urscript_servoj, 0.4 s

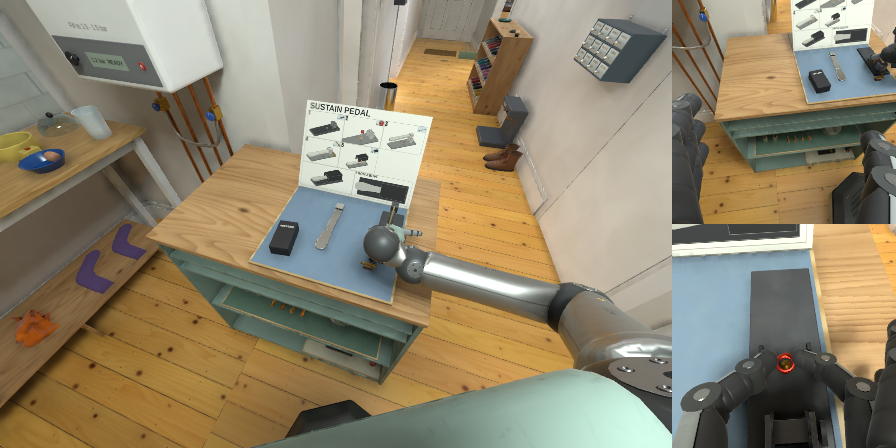R joints 31 46 -62 118 21 -94 157, 566 -261 48, 61 -39 -69, -50 -87 4, 11, tips 0 -14 144, 23 87 141, 0 14 146, -23 86 142. L joints 113 124 -68 130 -68 40 167, 356 429 396, 70 -51 -50, -62 -78 -9, 126, tips 0 76 145, 23 -74 147, 0 -74 147, -23 -74 147. Torso joints 789. Head -11 48. Camera 130 -14 628, 65 -13 -75, -20 -98 0
servoj([0.5408, 0.7954, -1.0805, 2.0666, 0.3686, -1.6439, 2.7488]) # right
rq_move(233) # right
set_thumb([0.000, -0.014, 0.144]) # right
set_index([0.023, 0.087, 0.141]) # right
set_middle([0.000, 0.014, 0.146]) # right
set_ring([-0.023, 0.086, 0.142]) # right
servoj([1.9635, 2.1685, -1.1865, 2.2638, -1.1830, 0.6920, 2.9191]) # left
rq_move(0) # left
set_thumb([0.000, 0.076, 0.145]) # left
set_index([0.023, -0.074, 0.147]) # left
set_middle([0.000, -0.074, 0.147]) # left
set_ring([-0.023, -0.074, 0.147]) # left
set_torso([0.789])
set_head([-0.1968, 0.8396])

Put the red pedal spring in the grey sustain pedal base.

servoj([0.5410, 0.7961, -1.1020, 2.0480, 0.3689, -1.6225, 2.7675]) # right
rq_move(255) # right
set_thumb([0.000, -0.006, 0.141]) # right
set_middle([0.000, 0.001, 0.141]) # right
set_ring([-0.023, 0.085, 0.142]) # right
